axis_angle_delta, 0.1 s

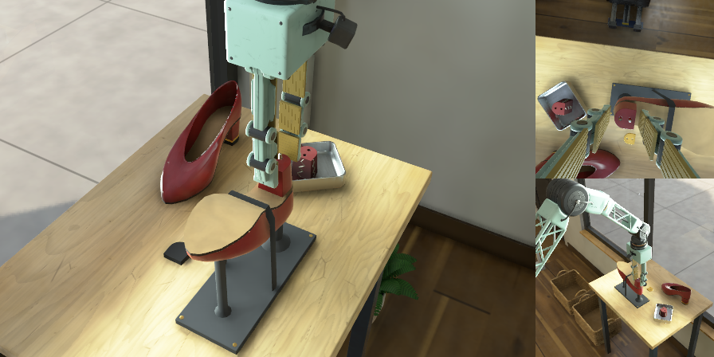R 880 69 982, 0 0 -100, 1 100 0, 52. Camera 591 616 1493, 36 -65 -67, -87 -49 1

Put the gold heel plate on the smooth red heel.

position: 0.0 0.0 0.7; rotation: 0.00 0.00 -1.00 1.0
